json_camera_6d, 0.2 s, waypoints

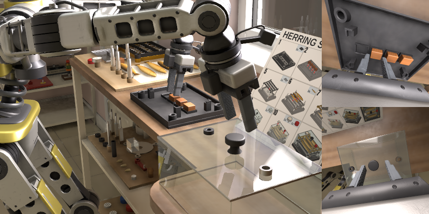R 145 20 850, 30 83 47, 44 32 -84, 55. L 40 -53 1462, -16 95 28, 43 32 -84, 35. Base. Camera 539, -3 -93 -37
{"right": {"position": [0.145, 0.020, 0.850], "rotation": [0.847, -0.462, 0.264, 0.437, 0.320, -0.841], "gripper": 0.055}, "left": {"position": [0.040, -0.053, 1.462], "rotation": [0.887, 0.014, 0.461, 0.432, 0.321, -0.842], "gripper": 0.035}, "base": [0.000, 0.000, 0.000]}

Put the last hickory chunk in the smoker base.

{"right": {"position": [0.144, 0.020, 0.850], "rotation": [0.847, -0.462, 0.264, 0.437, 0.320, -0.841], "gripper": 0.055}, "left": {"position": [0.026, -0.082, 1.485], "rotation": [0.886, 0.008, 0.463, 0.436, 0.321, -0.841], "gripper": 0.035}, "base": [0.000, 0.000, 0.000]}
